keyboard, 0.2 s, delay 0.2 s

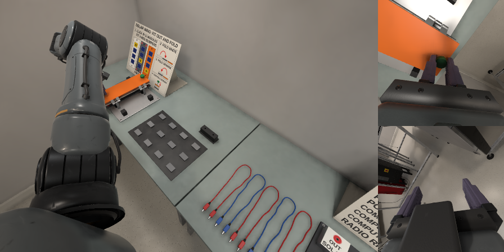R -465 512 -502, -68 59 -44, -13 49 86, 94. L -457 585 672, 0 100 0, -46 0 -89, 24. Base. Head 72 52. Camera 1461, 0 78 62, 100 0 0

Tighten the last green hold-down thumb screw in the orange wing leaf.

L> e24 x8
